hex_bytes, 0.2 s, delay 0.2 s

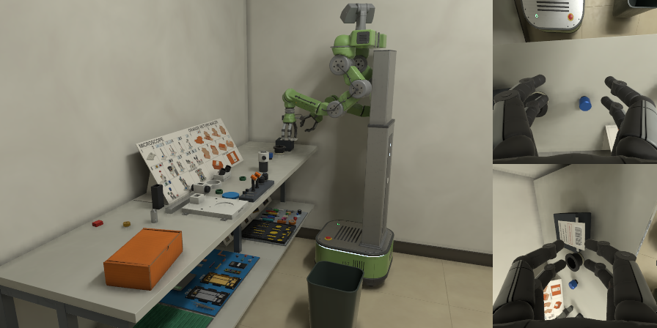R 392 434 2641, -67 71 23, 67 71 -23, 30, tips 19 -23 147, 18 23 147, -18 22 147, -18 -23 147. L 261 450 2382, 0 100 0, -46 0 -89, 90, tips 18 53 147, 18 -53 146, -18 -53 147, -18 53 146. Base. Camera 596, 0 25 97, 100 2 0

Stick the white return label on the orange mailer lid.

7E281B844800800800C2980080080080080080080080080080080080080E80F7FC8008008004A28008008008008008008008008008008008007F8805801
